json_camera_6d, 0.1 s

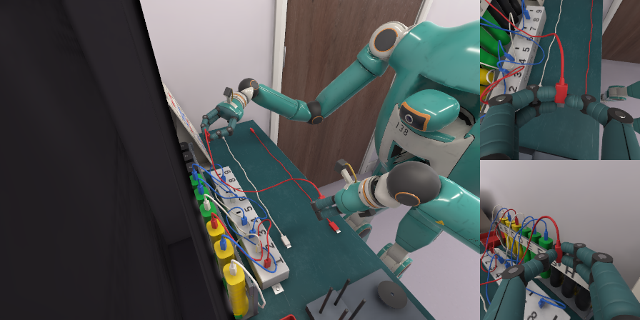R -89 -75 718, -51 71 -48, -86 -40 31, 4, tips 0 -12 144, 12 9 146, -12 9 146. L 207 112 606, -31 32 90, 87 -30 40, 10, tips 0 15 129, 12 -13 131, -12 -11 130. Base. Camera 633, -4 -76 -65
{"right": {"position": [-0.089, -0.075, 0.718], "rotation": [-0.028, -0.574, -0.818, -0.862, -0.401, 0.310], "gripper": 0.004, "thumb": [0.000, -0.012, 0.144], "index": [0.012, 0.009, 0.146], "middle": [-0.012, 0.009, 0.146]}, "left": {"position": [0.207, 0.112, 0.606], "rotation": [-0.393, -0.901, 0.181, 0.866, -0.297, 0.403], "gripper": 0.010, "thumb": [0.000, 0.015, 0.129], "index": [0.012, -0.013, 0.131], "middle": [-0.012, -0.011, 0.130]}, "base": [0.000, 0.000, 0.000]}

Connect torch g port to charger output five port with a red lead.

{"right": {"position": [-0.113, -0.045, 0.694], "rotation": [-0.043, -0.683, -0.729, -0.822, -0.391, 0.415], "gripper": 0.000, "thumb": [0.000, 0.016, 0.128], "index": [0.012, -0.012, 0.135], "middle": [-0.012, -0.013, 0.134]}, "left": {"position": [0.194, 0.099, 0.603], "rotation": [-0.370, -0.924, 0.098, 0.855, -0.298, 0.424], "gripper": 0.000, "thumb": [0.000, 0.007, 0.124], "index": [0.012, -0.005, 0.127], "middle": [-0.012, -0.005, 0.127]}, "base": [0.000, 0.000, 0.000]}
